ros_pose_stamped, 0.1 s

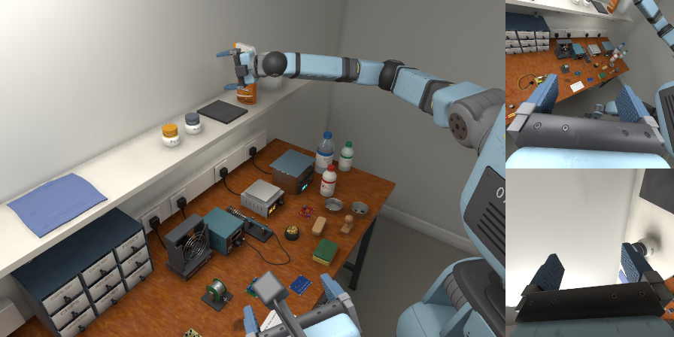R 595 -776 612, 85 -46 -25, -17 21 -96, 94. L 585 104 632, 3 -92 -39, -96 -14 25, 94. Camera 676 347 1027, -13 -80 -58, -99 15 1
right_pose: {position: {x: 0.5950, y: -0.7760, z: 0.6123}, orientation: {x: -0.370, y: 0.700, z: -0.510, w: 0.337}}
right_gripper: {position: 0.0940}
left_pose: {position: {x: 0.5854, y: 0.1036, z: 0.6315}, orientation: {x: 0.674, y: -0.491, z: 0.339, w: 0.436}}
left_gripper: {position: 0.0940}

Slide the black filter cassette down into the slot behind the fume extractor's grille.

right_pose: {position: {x: 0.5795, y: -0.7949, z: 0.5717}, orientation: {x: -0.358, y: 0.775, z: -0.455, w: 0.253}}
left_pose: {position: {x: 0.5854, y: 0.1038, z: 0.6317}, orientation: {x: 0.674, y: -0.491, z: 0.339, w: 0.436}}
